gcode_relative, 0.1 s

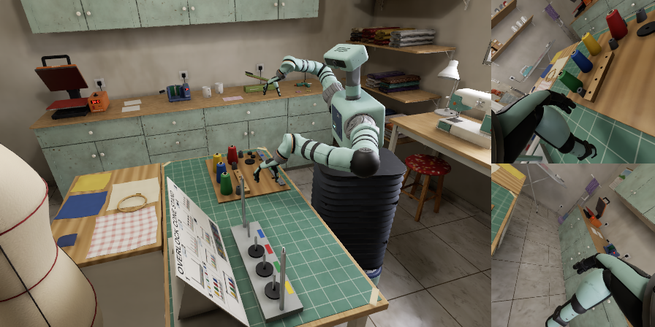R 400 -399 1142, 0 -1 -100, 91 -42 0, 81, tips 13 -10 103, 18 89 104, 3 90 105. L 455 298 968, 0 0 -100, -99 13 0, 66, tips 13 0 105, 20 -79 105, 5 -78 105. Base. Camera 488 1316 1607, 5 -88 -48, -100 -3 -4

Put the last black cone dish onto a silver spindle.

T2 G91 G1 X4.9 Y-23.2 Z-1.6 A0.3 B0.1 C-2.3 S66.0
